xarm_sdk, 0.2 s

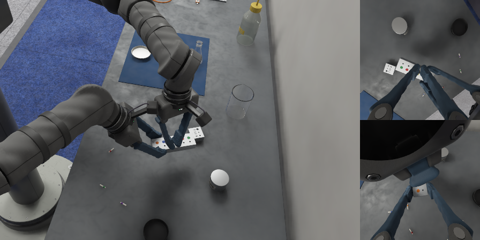R 621 -45 932, 53 32 -79, 52 -85 0, 39. L 663 -38 954, 9 -11 -99, -69 -73 2, 2. Camera 733 -529 1671, -8 62 -78, 95 27 12
right.set_servo_cartesian([620.6, -45.3, 931.7, 179.9, -38.1, 31.3])
right.set_gripper_position(268)
left.set_servo_cartesian([662.7, -37.8, 954.3, 178.9, -7.9, -43.3])
left.set_gripper_position(17)

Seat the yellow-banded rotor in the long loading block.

right.set_servo_cartesian([620.2, -45.3, 932.2, 179.9, -38.3, 31.3])
right.set_gripper_position(3)
left.set_servo_cartesian([662.7, -37.8, 951.3, 178.9, -7.9, -43.3])
left.set_gripper_position(2)
